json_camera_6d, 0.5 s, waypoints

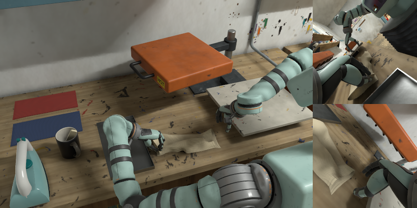R 257 81 1131, 0 78 62, -36 -58 73, 46, tips 12 10 105, 18 69 106, 3 69 106. L 7 166 1097, 30 70 65, -91 41 -2, 0, tips 13 -32 104, 18 -44 105, 3 -45 105. Camera 832, -1 -79 -61
{"right": {"position": [0.257, 0.081, 1.131], "rotation": [-0.934, 0.221, -0.279, -0.356, -0.580, 0.733], "gripper": 0.046, "thumb": [0.012, 0.010, 0.105], "index": [0.018, 0.069, 0.106], "middle": [0.003, 0.069, 0.106]}, "left": {"position": [0.007, 0.166, 1.097], "rotation": [0.278, 0.584, -0.763, -0.911, 0.411, -0.017], "gripper": 0.000, "thumb": [0.013, -0.032, 0.104], "index": [0.018, -0.044, 0.105], "middle": [0.003, -0.045, 0.105]}}

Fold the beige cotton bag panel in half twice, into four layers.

{"right": {"position": [0.256, 0.071, 1.124], "rotation": [-0.918, 0.246, -0.311, -0.397, -0.577, 0.714], "gripper": 0.047, "thumb": [0.013, 0.009, 0.104], "index": [0.018, 0.069, 0.106], "middle": [0.003, 0.068, 0.105]}, "left": {"position": [0.007, 0.166, 1.097], "rotation": [0.278, 0.584, -0.763, -0.911, 0.411, -0.017], "gripper": 0.000, "thumb": [0.013, -0.037, 0.102], "index": [0.018, -0.041, 0.104], "middle": [0.004, -0.043, 0.104]}}
